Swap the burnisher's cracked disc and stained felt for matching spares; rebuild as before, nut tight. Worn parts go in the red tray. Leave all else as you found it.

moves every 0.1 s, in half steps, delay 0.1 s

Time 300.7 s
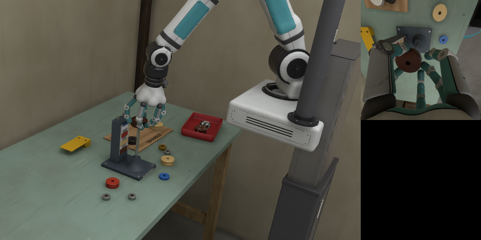C525 R488650564491599508521510403039t500449647i526491646m504505646r484522646l449484647e557508568

R503522500
R503542500
R504556502501500501500
R504564502
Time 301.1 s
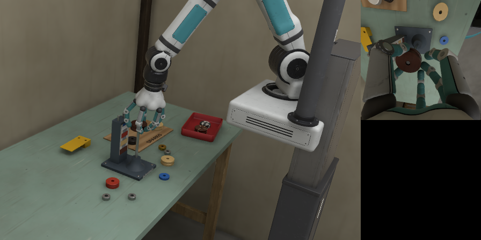C525 R488655564491599508521510403039t500449647i526491646m504505646r484522646l449484647e553511567

R503566500501500504500
R503566500
R503564500503502503500
R503560500
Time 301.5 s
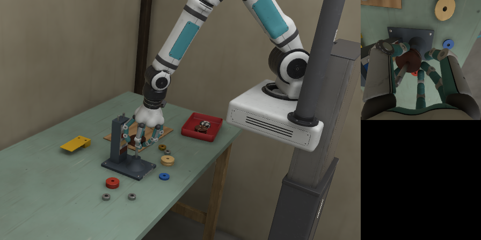C525 R488670564490599509521511403039t500449647i525491646m504505646r484522646l449484647e543518565

R503550500
R503534500500498503500
R503518500
hold
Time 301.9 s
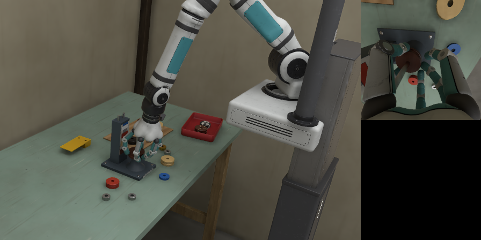C525 R488681564489599510521512403040t500449647i525491646m504505646r484522646l449484647e535526564

hold
hold
Rt500488500m500499500l493498500
Rt500479499m500499500l487496500
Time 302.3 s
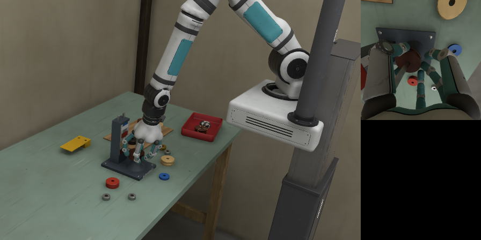C525 R488682564488599510521513403040t500449647i526491646m504505646r484522646l449484647e535527564

Rt500471497m500501500l483494499
Rt500488498l490497499
Rt500505500m499501499l501501500
Rt500513501l507502500
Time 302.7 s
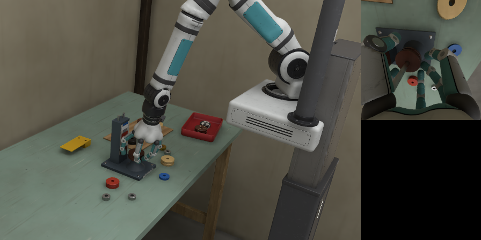C525 R488682564488599510521513403057t500424645i526491646m504505646r484522646l435479646e535526564

Rt500511502m499499500l508503501
Rm500499500
hold
Rt500501500l501500500
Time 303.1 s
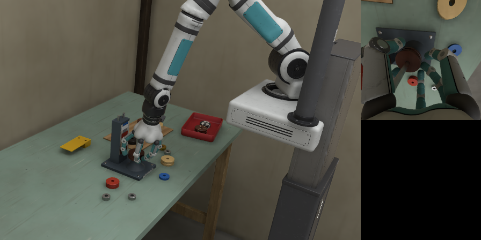C525 R488682564488599510521513403047t500438647i526491646m504505646r484522646l442482647e535526564

Rm500499500
Rm500498500
hold
R504488502
